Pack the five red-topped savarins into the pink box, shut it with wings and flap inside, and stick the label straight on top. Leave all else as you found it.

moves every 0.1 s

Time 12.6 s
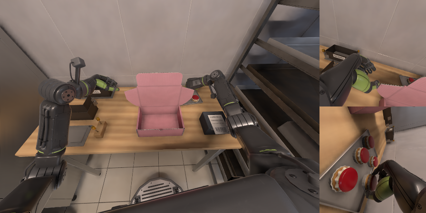C549 R553627402494581558401500490029t515516624i515576625m506544566r490540559l478540553e582594306 L446581354567564538549500413029t515475624i521431625m504432625r488431622l472429609e405607266 E489549

R505458486501502504500
R513464470502503509500m500501500r500501499
R520475455504503514500
R522482446503504516500
R520484443502503515500
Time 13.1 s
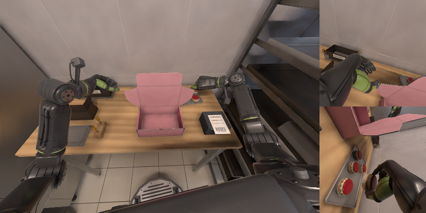C549 R561612383482575563402480496029t514516624i515576625m506545566r490542558l478540553e596601289 L446581354567564538549500413029t515475624i521431625m504432625r488431622l472429609e404607266 E489549

R516485442500502514500
R511485442499501512500
R507484442497500510500
R501484442496499507500
R488487446495501504500
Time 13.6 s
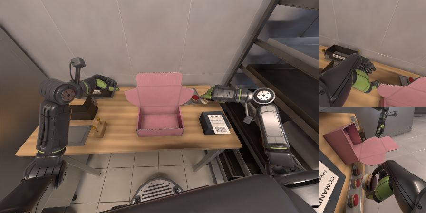C549 R564603353470573561407463499030t514516624i515576625m506545566r490542558l478540553e606608263 L446581354567564538549500413029t515475624i521431625m504432625r488431622l472429609e404607266 E489549

R474490452495504501500e498510467
R459495465495507497500e495508480
R449500477496509494500e496504496
R444503488497510492500e493503514
R444504494497510491500e485507530
